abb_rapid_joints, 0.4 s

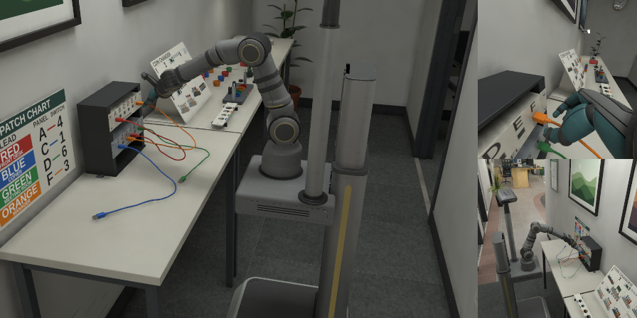R joints -12 15 -18 107 114 -33 -28, 581 -129 199, 69 1 -72, 1 -100 -1, 12, tips 12 22 104, 13 57 105, 6 36 62. Torso joints 493. Base. Camera -102 1437 797, 19 -88 -44, -98 -22 2
MoveAbsJ [-12.1,15.3,-17.9,106.6,113.8,-32.5,-28.1], vmax, fine, tool0;
g_MoveTo 11.8;
Set_thumb [12.2,21.8,104.2];
Set_index [12.9,56.7,105.2];
Set_middle [5.6,35.8,61.7];
Set_torso [492.7];
Set_base [0.0,0.0,0.0];

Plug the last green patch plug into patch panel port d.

MoveAbsJ [-12.1,15.3,-17.9,106.5,113.9,-32.5,-28.3], vmax, fine, tool0;
g_MoveTo 11.6;
Set_thumb [12.4,21.9,104.2];
Set_index [12.8,56.4,105.2];
Set_middle [5.6,36.7,62.5];
Set_base [-41.1,-0.1,0.0];
